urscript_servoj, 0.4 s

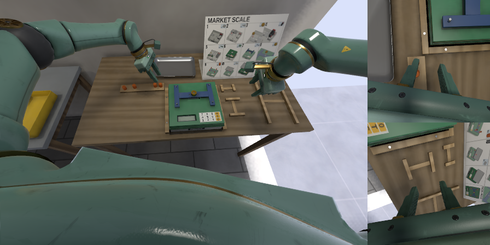R joints 105 46 -110 111 -129 77 -57, 514 -204 189, 34 3 -94, 91 26 33, 44. L joints 91 37 -107 64 -84 73 -94, 578 238 114, 0 -37 -93, -100 2 -1, 40. Torso joints 354. Base. Camera 122 12 570, 44 8 -90, 19 -98 0
servoj([1.8319, 0.8012, -1.9264, 1.9310, -2.2541, 1.3398, -0.9930]) # right
rq_move(153) # right
servoj([1.5885, 0.6536, -1.8623, 1.1195, -1.4579, 1.2790, -1.6421]) # left
rq_move(163) # left
set_torso([0.354])
set_base([0.000, 0.000, 0.0000])

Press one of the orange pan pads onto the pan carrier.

servoj([1.5344, 0.6908, -1.8441, 1.1134, -1.4774, 1.1288, -1.3428]) # left
